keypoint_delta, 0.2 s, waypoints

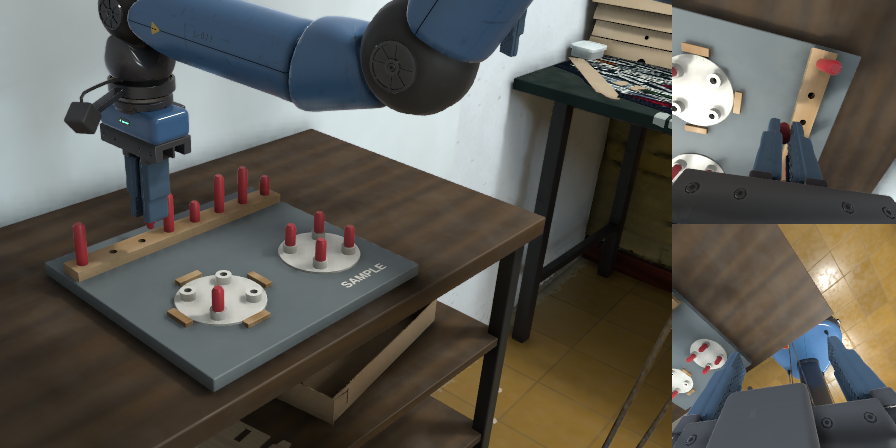R 190 255 1020, 0 100 0, 94 0 34, 94. L -191 406 821, 0 100 0, -77 0 64, 11. Base. Camera 493, 2 45 89, 100 -5 0

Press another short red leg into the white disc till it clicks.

R501499499499500501499501501 L526499460509501493493501507 B500500500
